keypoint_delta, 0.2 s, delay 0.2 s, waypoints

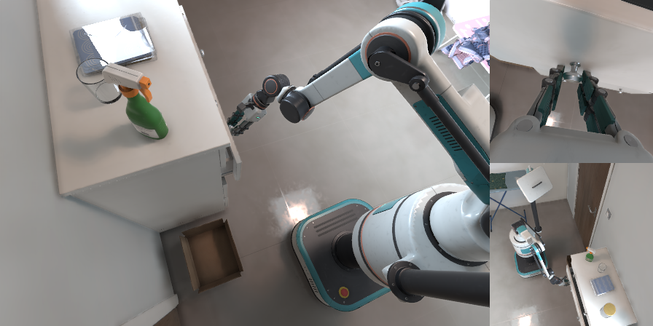R 2 912 502, -55 81 -20, -34 0 94, 33. Camera 1525, 5 93 36, 100 -5 0

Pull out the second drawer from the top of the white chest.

R589499531491502529513502467
